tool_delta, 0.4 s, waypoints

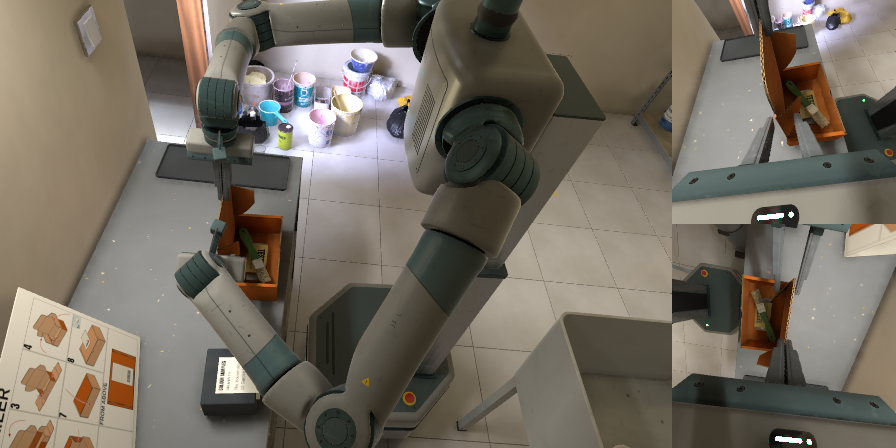R -169 761 703, -4 100 1, -100 -4 -1, 2. L -164 862 592, -3 75 66, 100 4 1, 37. Base. Camera 1012, 9 76 64, 99 -12 0

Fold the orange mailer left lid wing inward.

R500500501500500500520 L509494508500500500477 B500500500
